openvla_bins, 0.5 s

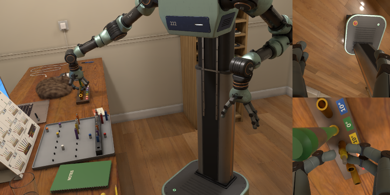R -419 -50 1755, 11 83 55, 98 -1 -19, 16, tips 0 -18 129, 12 16 131, -12 16 131. L 393 94 1165, 9 91 40, -71 -22 67, 126, tips 0 75 145, 12 -74 147, -12 -74 147. Base. Camera 1429, -9 -91 -40

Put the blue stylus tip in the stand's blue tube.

130 103 83 126 130 128 33 128 128 128 128 128 128 128 128 128 128 128 128 128 128 128 255 128 128 128 128 128 128 128 128 128 128 128 128
